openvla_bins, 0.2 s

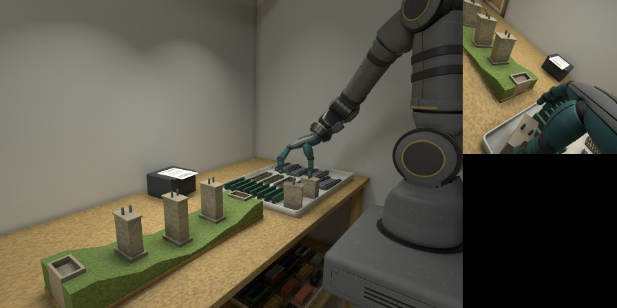R 177 50 786, -13 99 -2, -94 -12 33, 66, tips 13 -1 105, 18 78 105, 3 78 105. Base. Camera 1181, -1 -97 -23

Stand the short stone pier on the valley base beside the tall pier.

127 136 129 128 128 128 211 128 128 128 128 128 128 128 128 128 128 128 128
